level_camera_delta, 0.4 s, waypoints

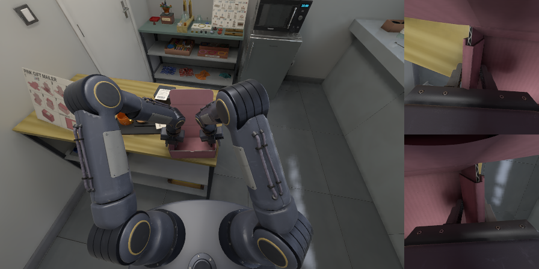R 70 688 430, 25 97 0, 97 -25 1, 35. L -166 690 427, -24 97 1, 97 24 0, 35. Base. Head 0 54. Camera 717, 0 81 58, 100 0 0

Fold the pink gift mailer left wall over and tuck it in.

R500501502 L500501502 B500500500 E500499
